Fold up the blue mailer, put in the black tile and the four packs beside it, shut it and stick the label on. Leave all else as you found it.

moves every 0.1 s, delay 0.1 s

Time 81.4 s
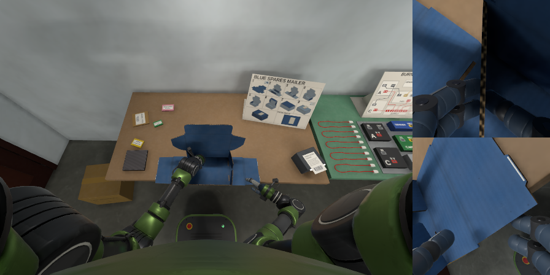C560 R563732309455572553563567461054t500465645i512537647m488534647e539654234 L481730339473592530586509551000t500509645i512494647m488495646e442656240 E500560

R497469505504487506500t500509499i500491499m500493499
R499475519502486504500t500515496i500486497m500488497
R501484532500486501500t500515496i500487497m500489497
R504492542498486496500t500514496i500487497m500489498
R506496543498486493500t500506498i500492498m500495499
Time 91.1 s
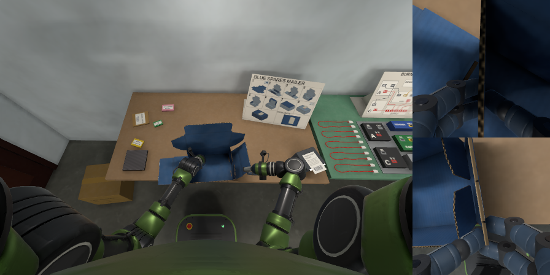C560 R552703318469592524595532499000t500496641i512512645m488504643e546654229 L482733341473591530586508551000t500510645i512494647m488496644e443656242 E500560

R459485498498491497500t500500499i500499500m500500499
R461488500498490498500t500499500i500500499m500501500
R468491503499490499500t500496500i500502499m500504500
R484495512500492502500t500482503i500512499m500516502
R500499520500495504500t500487504i500506500m500510502
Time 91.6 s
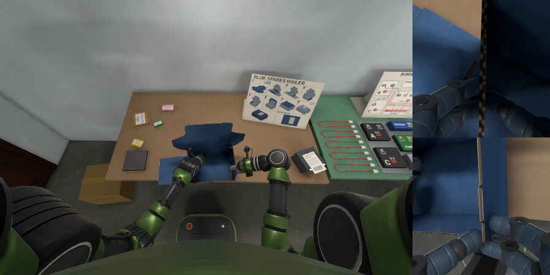C560 R536697318470594517595528511002t500493641i512517646m488507643e551654226 L482733341473591531586508551000t500510645i512494647m488496644e443656242 E500560

R511501527500497504500t500484503i500514500m500518503
R513502527499499504500t500482502i500521500m500525503
R510502520t500483501i500523499m500530502 L497511496
Rt500488501i500518499m500527501
Ri500510499m500521499
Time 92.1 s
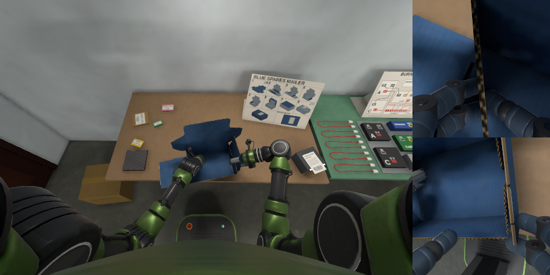C560 R539697326465592515593533514057t500466645i512545645m488535646e553656237 L482733341473591531586508551000t500510645i512493647m488498643e442656242 E500560

Ri500502500
R499501502i500495501m500509500
R499501502501499501500i500490502m500505501
Ri500486502m500503501
Ri500484502m500501501
